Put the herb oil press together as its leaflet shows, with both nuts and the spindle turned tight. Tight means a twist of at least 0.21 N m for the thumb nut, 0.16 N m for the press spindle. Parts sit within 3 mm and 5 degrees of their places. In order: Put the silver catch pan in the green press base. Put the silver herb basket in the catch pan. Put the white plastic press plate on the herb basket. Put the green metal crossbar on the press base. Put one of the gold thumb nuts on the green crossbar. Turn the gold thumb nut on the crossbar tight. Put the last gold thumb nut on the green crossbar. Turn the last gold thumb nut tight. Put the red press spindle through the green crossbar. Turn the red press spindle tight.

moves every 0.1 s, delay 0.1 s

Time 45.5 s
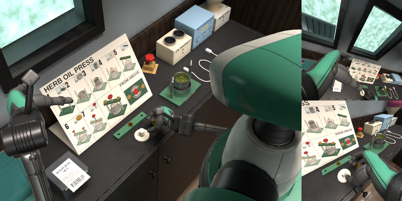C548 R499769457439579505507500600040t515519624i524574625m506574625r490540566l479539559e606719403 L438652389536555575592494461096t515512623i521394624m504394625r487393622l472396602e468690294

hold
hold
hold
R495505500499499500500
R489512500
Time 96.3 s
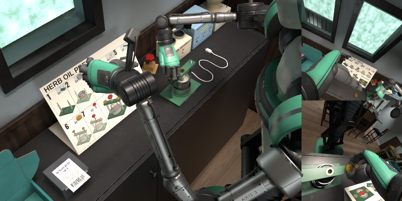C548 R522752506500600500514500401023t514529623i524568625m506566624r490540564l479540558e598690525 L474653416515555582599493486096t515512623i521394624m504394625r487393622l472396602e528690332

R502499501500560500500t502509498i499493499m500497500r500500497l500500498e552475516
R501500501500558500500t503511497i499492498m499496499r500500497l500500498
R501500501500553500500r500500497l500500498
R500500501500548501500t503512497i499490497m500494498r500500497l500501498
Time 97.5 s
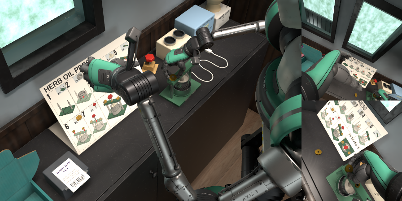C548 R523751506500600500408500539021t514529624i524566625m506563624r490542557l478542551e628702512 L475652416515555582599494486096t515512623i521394624m504394625r487393622l472396602e528690332

R497502498500560499500
R497502498500560499500t505513496i499493498r500501499
R497501497501558499500t505511497i499495499m500499500
R496501497501548499500t502505499i500498500
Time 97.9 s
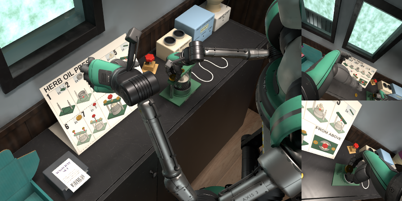C548 R523751506499600499468500595022t513528624i524565625m506563623r490543556l478542551e613719491 L475652416515555582599494486096t515512623i521394624m504394625r487393622l472396602e528690332

R496501498500534499500t501500500i500501500m500501500
R497501499500511499500t501499500i500501500m500501500
R498501499500490499500t502499500i500502500m500502500e506496510
R499501500500468499500t501499500i500503500m500502500
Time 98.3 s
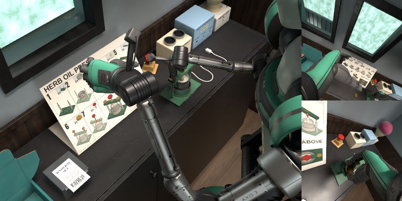C548 R522751506499600501503499600026t513525624i524567625m505565624r490543556l478542551e606721486 L474652416515555582599494486096t515512623i521394624m504394625r487393622l472396602e528690332

R500500500499452500500t501496500i500505500m500504500r500499501
R501500501499443500500t501492500i500507500m501508500r500497503l500500503
R501499501499440500500t502493500m501507501r500498506l501498505e544462550
R501499501500440501500t501497500l501497504
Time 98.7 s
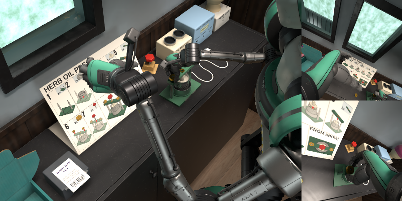C548 R522752506500600500440500580038t514520624i524573625m506572624r490541558l478542553e623711503 L474652416515555582599494486096t515512623i521394624m504394625r487393622l472396602e528690332

R500498500500441501500r500500503l501498504
R500499500499443501500m500501500r500500502l500499503
R499498500499446501500r500500502
R499498501499451501500r500500502l500500502
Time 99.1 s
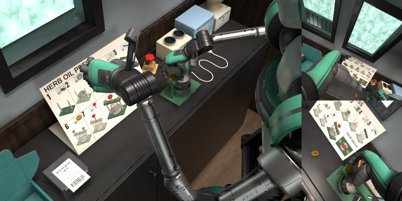C548 R523752506501600501401501511042t515518624i524575625m506575625r490540563l479539558e628687523 L474652416515555582599494486096t515512623i521394624m504394625r487393622l472396602e528690332

R499498502499457501500r500500502
R498498503499461500500r500500502
R498498503500461500500
R499499501500457501500
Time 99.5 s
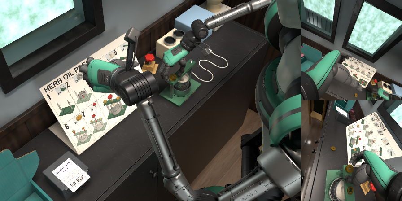C548 R522752506501600501412501452042t515518624i524575625m506575625r490540565l479539559e619674532 L474652416515555582599494486096t515512623i521394624m504394625r487393622l472396602e528690332

R500499499499453501500t500502500i500498500m500498500
R500499498499448500500i500499500m500499500
R499499498499444500500t501507500i500497500m500497500r500500499l500500499
R498500498500441500500t500503500i500496500m500497500r500500501l501500500
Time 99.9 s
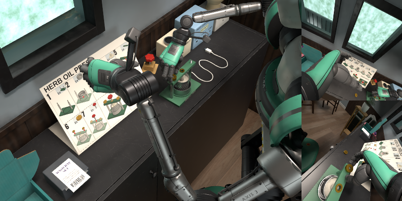C548 R523752506500600500462500408039t515520624i524574625m506574625r490540566l479539560e607687527 L474652416515556582599494486096t515512623i521394624m504394625r487393622l472396602e528690332

R498500499500442500500t500504500i500495500m500496500r500500501
R499499500501452500500t500503500i500495500m500496500l500500501
R500499500501467499500i500495500m500496500
R501499501501491499500t500503500i500499500m500496500
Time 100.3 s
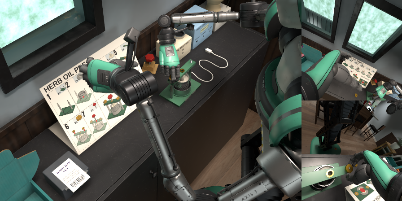C548 R522752506499600499533500406029t515525624i524569626m506569625r490540566l479539560e590691522 L474653416515556582599493486096t515512623i521394624m504394625r487393622l472396602e528690331

R501500501501513499500t500503500i500500499m500497500
R502500502501535500500i499497499m500499499r500500499l500500499
R501501502500550500500t500507498i499493499m500498499r500500497l500500497
R501500502500558500500t501513496i499491498m500495498l501500497e551482516
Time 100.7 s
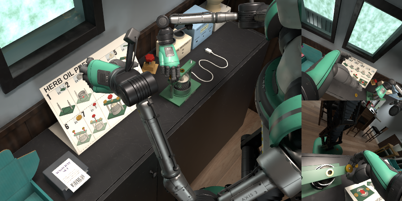C548 R522752506500600500508500400025t515527624i524568625m506566625r490540566l478539559e600690525 L474652416515555582599493486096t515512623i521394624m504394625r487393622l472396602e528690332

R501500502500559500500i499492498r500500497
R501500502500555501500t503512497i499490498m500493498r500500497l501501497
R500499502500551501500r500500497
R500500501500547500500r500500497l500500498
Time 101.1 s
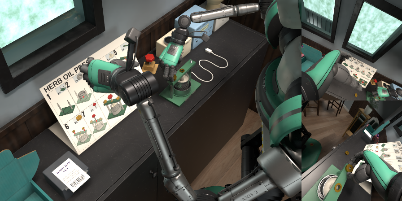C548 R522752506500600500435501424022t515529623i524567625m507565624r490540562l479540556e616678531 L474652416515555582599494486096t515512623i521394624m504394625r487393622l472396602e528690332

R500500499500543500500t502512497r500500497l500500498e515478505
R500500498500540501500m499496499l500500498e522510492
R501501498500541501500e528539478
R501501499500546500500i498493498m500498499r500501498l500501498
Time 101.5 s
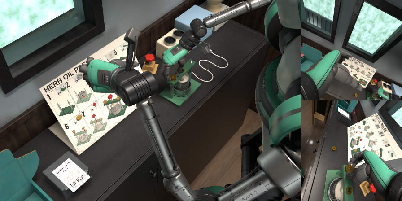C548 R522752506500600500403500474022t514528624i524565625m506563624r490540559l479540553e625679529 L474652416515555582599494486096t515512623i521394624m504394625r487393622l472396602e528690332

R500501499500551500500t504512497
R499501499500556500500i498494498
R499501499500559499500r499501499l500501499
R499501498501560499500t504514496i499493498
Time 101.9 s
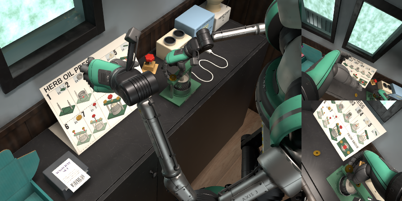C548 R523752506499600499411500545023t514527624i524566625m506563624r490541557l478541551e628704510 L475652416515555582599494486096t515512623i521394624m504394625r487393622l472396602e528690332

R498501498501559499500t504515496r500502499
R497501498501559499500
R497501498500556499500t503511498i499495499r500501500e449526456
R497501498500544499500t501504499i500499500m500499500r500499500
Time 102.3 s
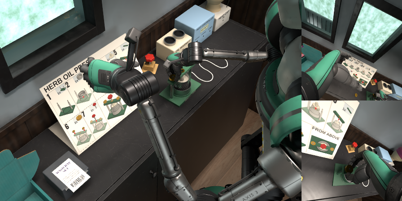C548 R523751506499600500473500596023t514527624i524565625m506564624r490543556l478542551e611719489 L475652415515555582599494486096t515512623i521394624m504394625r487393622l472396602e528690332

R497501498500530499500t501500500i500501500m500501500
R498501498500515499500t501499500i500502500m500501500
Rt501498500i500503500m500502500
R499500498499501499500t501498500i500503500m500502500
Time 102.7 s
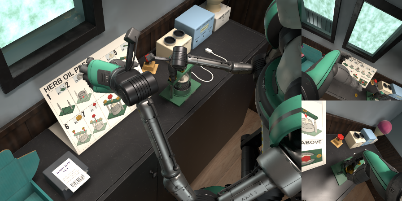C548 R522752506499600500510500599026t514525624i524567625m506566624r490542556l478542551e604721484 L474652416515555582599494486096t515512623i521394624m504394625r487393622l472396602e528690332

Rt501494500i500506500m500507500r500499502l500499501
Ri500506500m500509500r500499506l501497503
Ri500505500r500499505l500499504
Rt500498500m500503501l500499503
